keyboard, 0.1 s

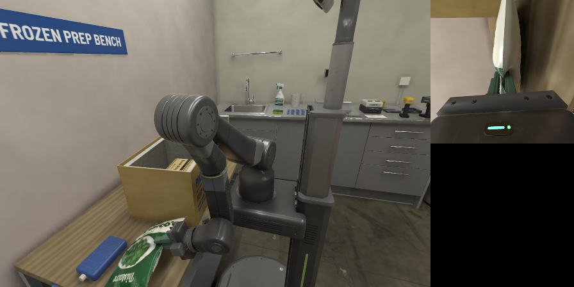R -212 543 487, -89 36 27, 35 93 -11, 10. Base. Camera 650, -2 38 93, 100 5 0

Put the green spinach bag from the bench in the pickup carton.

> a7 r16 w2 k1 l3 x1
